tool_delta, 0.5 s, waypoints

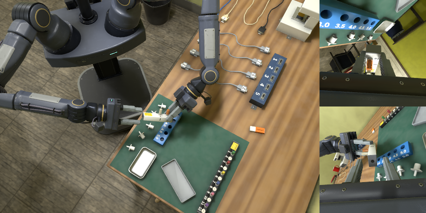R -99 947 388, 96 27 2, -20 76 -62, 44. L 18 972 399, -68 50 -54, 19 -59 -79, 29. Camera 1084, -2 91 41, 100 2 0

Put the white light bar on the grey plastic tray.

R500500457500500500500 L513516515488511478471
